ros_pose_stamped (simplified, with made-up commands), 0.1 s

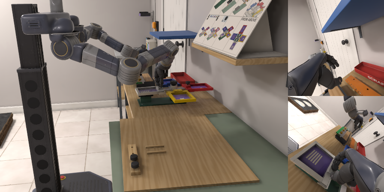R 540 -19 107, 0 0 -100, -11 99 0, 29, tips 15 25 124, 23 68 125, 7 68 125, -9 41 64, -21 39 59. L 562 433 158, 60 28 -75, -28 -80 -53, 33, tips 15 -23 124, 24 -71 125, 7 -71 125, -10 -41 66, -21 -39 60. Base. Camera 228 -1477 517, 14 94 -31, 99 -16 -2
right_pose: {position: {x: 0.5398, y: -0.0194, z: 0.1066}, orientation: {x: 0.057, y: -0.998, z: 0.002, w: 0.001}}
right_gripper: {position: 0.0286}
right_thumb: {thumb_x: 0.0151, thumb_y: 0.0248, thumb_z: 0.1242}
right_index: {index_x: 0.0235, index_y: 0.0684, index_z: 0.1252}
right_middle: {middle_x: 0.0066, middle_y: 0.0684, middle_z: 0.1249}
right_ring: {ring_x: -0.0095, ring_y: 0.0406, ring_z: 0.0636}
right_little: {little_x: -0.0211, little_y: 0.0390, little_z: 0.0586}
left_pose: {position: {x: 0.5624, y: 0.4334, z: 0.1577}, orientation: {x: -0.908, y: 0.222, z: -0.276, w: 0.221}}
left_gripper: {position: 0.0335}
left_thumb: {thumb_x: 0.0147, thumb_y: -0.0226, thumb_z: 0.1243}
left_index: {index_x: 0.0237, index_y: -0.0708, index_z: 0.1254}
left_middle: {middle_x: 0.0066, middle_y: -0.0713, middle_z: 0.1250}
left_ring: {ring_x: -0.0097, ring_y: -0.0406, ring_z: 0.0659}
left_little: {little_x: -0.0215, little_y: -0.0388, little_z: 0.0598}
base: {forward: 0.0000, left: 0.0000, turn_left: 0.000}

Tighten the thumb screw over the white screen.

right_pose: {position: {x: 0.5399, y: -0.0193, z: 0.1069}, orientation: {x: 0.242, y: -0.970, z: 0.002, w: 0.002}}
right_gripper: {position: 0.0206}
right_thumb: {thumb_x: 0.0150, thumb_y: 0.0291, thumb_z: 0.1242}
right_index: {index_x: 0.0235, index_y: 0.0652, index_z: 0.1252}
right_middle: {middle_x: 0.0065, middle_y: 0.0650, middle_z: 0.1256}
right_ring: {ring_x: -0.0095, ring_y: 0.0405, ring_z: 0.0665}
right_little: {little_x: -0.0213, little_y: 0.0391, little_z: 0.0600}
left_pose: {position: {x: 0.5622, y: 0.4335, z: 0.1580}, orientation: {x: -0.908, y: 0.222, z: -0.277, w: 0.221}}
left_gripper: {position: 0.0337}
left_thumb: {thumb_x: 0.0143, thumb_y: -0.0234, thumb_z: 0.1243}
left_index: {index_x: 0.0237, index_y: -0.0702, index_z: 0.1255}
left_middle: {middle_x: 0.0066, middle_y: -0.0714, middle_z: 0.1250}
left_ring: {ring_x: -0.0098, ring_y: -0.0406, ring_z: 0.0656}
left_little: {little_x: -0.0214, little_y: -0.0388, little_z: 0.0597}
base: {forward: -0.0001, left: -0.0002, turn_left: 0.000}
